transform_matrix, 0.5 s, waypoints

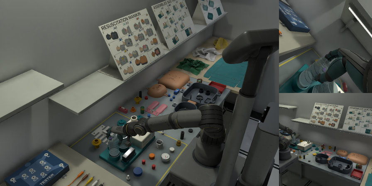R 467 234 149, 30 2 -95, 95 8 30, 47, tips 13 7 105, 20 68 105, 5 67 105. Base. Camera -160 892 1018, 48 -68 -55, -82 -58 0
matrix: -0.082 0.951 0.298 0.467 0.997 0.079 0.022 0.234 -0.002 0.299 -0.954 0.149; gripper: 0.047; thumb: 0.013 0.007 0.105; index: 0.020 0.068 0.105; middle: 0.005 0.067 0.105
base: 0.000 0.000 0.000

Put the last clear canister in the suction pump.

matrix: -0.082 0.958 0.276 0.470 0.997 0.078 0.023 0.234 0.000 0.277 -0.961 0.126; gripper: 0.033; thumb: 0.012 0.021 0.103; index: 0.020 0.062 0.105; middle: 0.005 0.060 0.104
base: 0.000 0.000 -0.001
